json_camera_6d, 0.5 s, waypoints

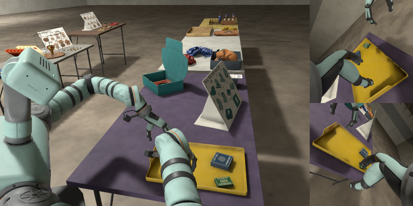R 97 228 784, 6 90 43, 55 -39 74, 57, tips 12 5 104, 18 74 105, 4 74 105. L 16 143 971, 6 90 43, -97 -4 23, 57, tips 13 -5 104, 17 -74 105, 4 -74 105. Base. Camera 698, -6 -90 -43
{"right": {"position": [0.097, 0.228, 0.784], "rotation": [-0.835, -0.188, 0.517, 0.547, -0.390, 0.741], "gripper": 0.057, "thumb": [0.012, 0.005, 0.104], "index": [0.018, 0.074, 0.105], "middle": [0.004, 0.074, 0.105]}, "left": {"position": [0.016, 0.143, 0.971], "rotation": [-0.227, 0.436, -0.871, -0.972, -0.043, 0.232], "gripper": 0.057, "thumb": [0.013, -0.005, 0.104], "index": [0.017, -0.074, 0.105], "middle": [0.004, -0.074, 0.105]}, "base": [0.000, 0.000, 0.000]}

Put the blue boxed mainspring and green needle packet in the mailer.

{"right": {"position": [0.096, 0.228, 0.784], "rotation": [-0.835, -0.186, 0.518, 0.547, -0.390, 0.741], "gripper": 0.057, "thumb": [0.012, 0.004, 0.104], "index": [0.018, 0.074, 0.105], "middle": [0.004, 0.074, 0.105]}, "left": {"position": [0.015, 0.143, 0.971], "rotation": [-0.226, 0.436, -0.871, -0.972, -0.040, 0.232], "gripper": 0.057, "thumb": [0.013, -0.004, 0.104], "index": [0.018, -0.073, 0.105], "middle": [0.004, -0.074, 0.105]}, "base": [0.076, -0.053, -0.024]}
